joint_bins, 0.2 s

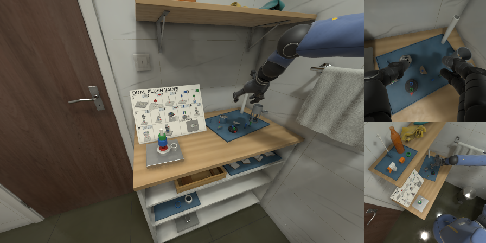R joints 130 37 -115 108 -59 -6 -125, 898 -145 202, 65 13 -75, 25 -97 5, 70, tips 0 -47 176, 15 45 178, -15 45 178. Torso joints 421. Base. Head 16 31. Camera 142 20 461, 83 24 -51, 27 -96 0

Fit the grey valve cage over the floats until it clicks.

126 131 122 114 133 132 117 117 128 128 128 128 128 128 128 128 128 128 128 128 128 128 128
